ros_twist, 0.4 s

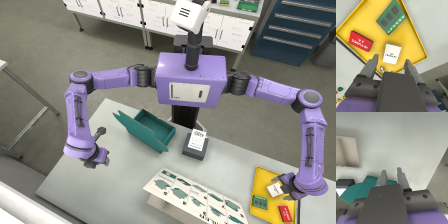R 516 -339 245, 0 -2 -100, 0 -100 2, 30. L 503 475 68, -1 0 -100, -88 -48 1, 74. Base. Camera 664 -24 958, -51 -8 -86, -12 99 -2

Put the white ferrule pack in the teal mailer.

right_twist: {linear: {x: 0.000, y: 0.000, z: 0.000}, angular: {x: 0.00, y: 0.00, z: 0.00}}
right_gripper: {position: 0.030}
left_twist: {linear: {x: 0.003, y: 0.000, z: -0.004}, angular: {x: -0.01, y: 0.00, z: -0.05}}
left_gripper: {position: 0.074}
cmd_vel: {linear: {x: 0.000, y: 0.000}, angular: {z: 0.000}}
